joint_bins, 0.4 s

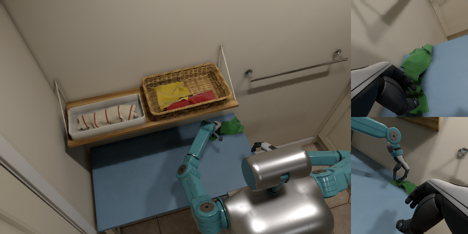R joints 45 75 -70 144 4 -44 87, 407 -175 88, 22 36 -91, 94 19 30, 40, tips 15 20 124, 22 74 125, 4 74 126. L joints 67 4 -53 62 46 -61 -3, 628 -20 43, 1 -1 -100, -70 71 -1, 16, tips 14 -31 123, 23 -62 126, 3 -63 126. Torso joints 250. Base. Camera -190 410 1386, 60 -14 -79, -27 -96 -3

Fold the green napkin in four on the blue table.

128 128 128 128 128 128 128 106 128 128 128 128 128 128 128 128 128 138 119 132 97 161 126 69 80 129 132 129 127 123 128 128 123 128 128 128 128 128
